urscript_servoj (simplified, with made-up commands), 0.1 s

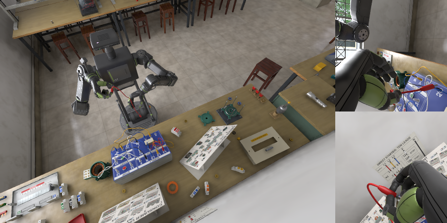R joints 90 20 -29 110 38 -97 116, 515 -64 1400, 55 80 -23, 82 -57 0, 0, tips 18 36 106, 19 56 108, 6 45 63, -10 43 56, -22 42 51. L joints 76 27 -42 98 100 -86 -69, 466 18 1143, 47 -35 -81, 59 81 -1, 25, tips 15 -27 124, 21 -67 126, 4 -66 125, -13 -67 122, -28 -69 109. Torso joints 411. Base. Camera 1087 5 2018, -48 18 -86, 42 90 -4
right: servoj([1.5631, 0.3524, -0.5099, 1.9150, 0.6652, -1.6964, 2.0329])
right: rq_move(255)
right: set_thumb([0.018, 0.036, 0.106])
right: set_index([0.019, 0.056, 0.108])
right: set_middle([0.006, 0.045, 0.063])
right: set_ring([-0.010, 0.043, 0.056])
right: set_little([-0.022, 0.042, 0.051])
left: servoj([1.3294, 0.4631, -0.7289, 1.7111, 1.7532, -1.4970, -1.2057])
left: rq_move(189)
left: set_thumb([0.015, -0.027, 0.124])
left: set_index([0.021, -0.067, 0.126])
left: set_middle([0.004, -0.066, 0.125])
left: set_ring([-0.013, -0.067, 0.122])
left: set_little([-0.028, -0.069, 0.109])
set_torso([0.411])
set_base([0.000, 0.000, 0.0000])

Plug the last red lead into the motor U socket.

right: servoj([1.5654, 0.3483, -0.5136, 1.9138, 0.6625, -1.6964, 2.0345])
right: set_thumb([0.020, 0.045, 0.102])
right: set_index([0.022, 0.045, 0.101])
right: set_ring([-0.010, 0.042, 0.056])
right: set_little([-0.021, 0.042, 0.051])
left: servoj([1.3272, 0.4674, -0.7263, 1.7128, 1.7552, -1.4979, -1.2075])
left: rq_move(190)
left: set_thumb([0.015, -0.027, 0.125])
left: set_index([0.021, -0.066, 0.125])
left: set_middle([0.004, -0.067, 0.125])
